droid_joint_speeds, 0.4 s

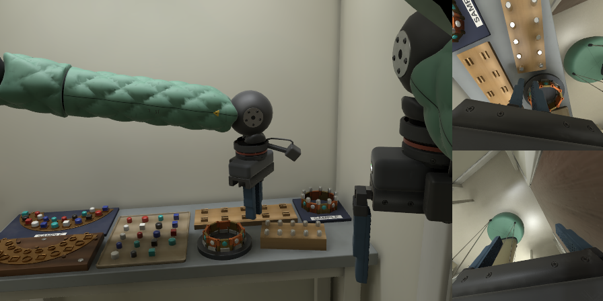R joints -26 26 15 141 33 -115 12, 354 -413 1018, 0 0 -100, 0 -100 0, 110. L joints 58 9 -89 76 -120 79 -37, 734 -163 883, 0 0 -100, -96 28 0, 16. Torso joints 944. Base. Camera -13 -324 1256, 92 26 -30, 26 -96 -6

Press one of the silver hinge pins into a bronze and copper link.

[0.00, 0.00, 0.00, 0.00, 0.00, 0.00, 0.00, 0.00, -0.06, -0.13, 0.10, -0.18, -0.07, 0.03, 0.71, 0.85, 0.000, 0.000, 0.000, 0.000]
